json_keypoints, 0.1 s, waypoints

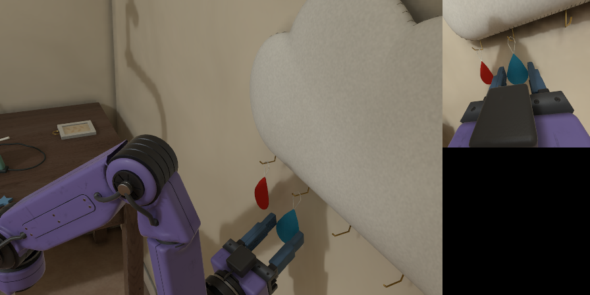R 479 -258 370, 90 29 34, 31 -95 -1, 47. Camera 106 -676 847, 43 75 -51, 89 -45 8
{"arm": {"points": [371.1, -292.1, 329.3, 468.1, -225.6, 370.5, 489.0, -289.4, 369.7]}}

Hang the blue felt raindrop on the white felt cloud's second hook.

{"arm": {"points": [379.2, -292.2, 324.4, 476.4, -226.7, 365.7, 496.7, -288.0, 364.8]}}
